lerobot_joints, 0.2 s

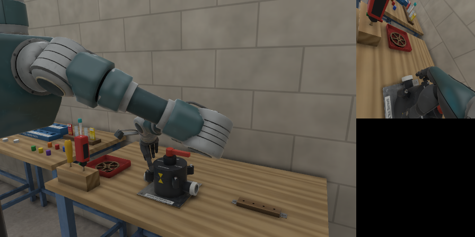R joints 45 53 -75 121 33 -54 27, 448 -82 132, 10 -10 -99, 71 71 0, 96, tips 15 -11 123, 21 105 125, 4 105 125, -12 104 122, -28 102 103. Torso joints 841. Base. Camera -272 -641 538, 84 49 -24, 50 -86 -1
{"j1.pos": 45.1, "j2.pos": 53.3, "j3.pos": -75.3, "j4.pos": 121.0, "j5.pos": 32.8, "j6.pos": -53.7, "j7.pos": 26.8, "grip.pos": 100, "thumb_x.pos": 15.3, "thumb_y.pos": -11.4, "thumb_z.pos": 123.1, "index_x.pos": 20.9, "index_y.pos": 104.6, "index_z.pos": 124.6, "middle_x.pos": 3.8, "middle_y.pos": 105.0, "middle_z.pos": 125.0, "ring_x.pos": -12.1, "ring_y.pos": 104.0, "ring_z.pos": 122.1, "little_x.pos": -28.1, "little_y.pos": 102.4, "little_z.pos": 103.1, "t1.pos": 841.0, "forward.pos": 0.0, "left.pos": 0.0, "turn_left.pos": 0.0}

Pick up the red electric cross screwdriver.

{"j1.pos": 45.1, "j2.pos": 53.3, "j3.pos": -75.3, "j4.pos": 121.0, "j5.pos": 32.9, "j6.pos": -53.7, "j7.pos": 26.8, "grip.pos": 100, "thumb_x.pos": 15.1, "thumb_y.pos": -11.8, "thumb_z.pos": 123.5, "index_x.pos": 21.4, "index_y.pos": 105.3, "index_z.pos": 125.0, "middle_x.pos": 3.6, "middle_y.pos": 105.9, "middle_z.pos": 124.9, "ring_x.pos": -12.2, "ring_y.pos": 106.4, "ring_z.pos": 121.4, "little_x.pos": -28.2, "little_y.pos": 104.2, "little_z.pos": 102.1, "t1.pos": 841.0, "forward.pos": 0.1, "left.pos": -0.1, "turn_left.pos": 0.0}
